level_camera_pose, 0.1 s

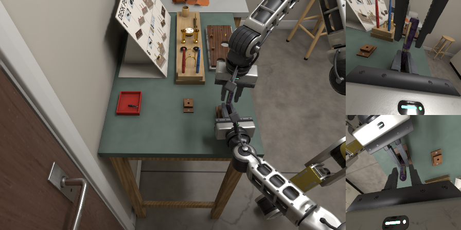R 171 593 506, 0 100 0, -99 0 15, 30. L 171 645 508, -6 17 98, 100 0 6, 13. Base. Camera 1553, -1 80 59, 100 1 0
R543648377500600500401500515030 L543661377494517598600500506013 B500500500

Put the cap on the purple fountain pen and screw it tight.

R543648377500600500400500500030 L543661377494517598600500506001
